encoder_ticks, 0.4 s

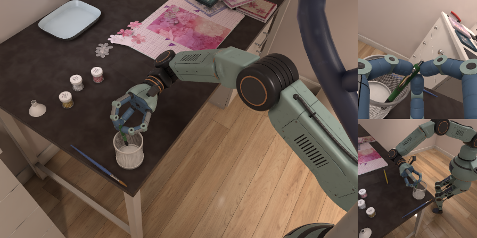R joints -29 60 60 69 94 -40, 374 495 992, -69 70 -17, 71 70 1, 9, tips 0 -15 132, 11 6 131, -10 5 131. Torso joints 264. Camera -98 486 1685, 56 -19 -81, -22 -97 8
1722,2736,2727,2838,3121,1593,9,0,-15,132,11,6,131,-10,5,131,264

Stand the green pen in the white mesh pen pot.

1721,2734,2728,2837,3120,1594,9,0,-15,132,12,6,131,-11,5,131,264
